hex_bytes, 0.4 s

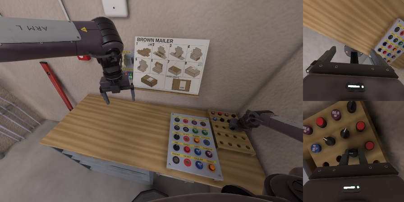R 615 672 412, 22 91 36, 85 0 -53, 27. L -149 334 355, 0 100 0, 98 0 18, 110. Base. Camera 734, 0 69 72, 100 0 0

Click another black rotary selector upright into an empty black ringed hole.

8917F96D6800800800FEF800800800800800800000800800800
